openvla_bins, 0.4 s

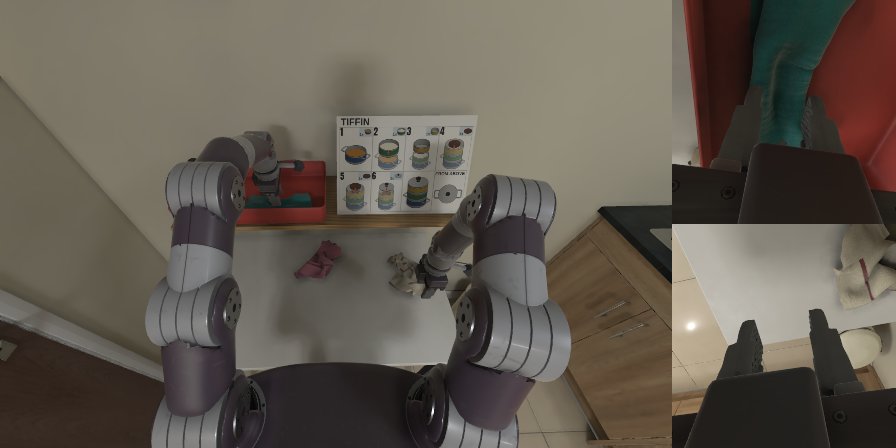R 278 201 785, 1 67 74, 0 -74 67, 40. L -190 -87 801, -1 46 89, -1 -89 46, 34. Base. Head 0 48. Camera 953, 0 -67 -74

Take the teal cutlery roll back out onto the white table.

128 128 128 128 128 128 108 149 102 126 150 128 128 91 128 128 128 128 128
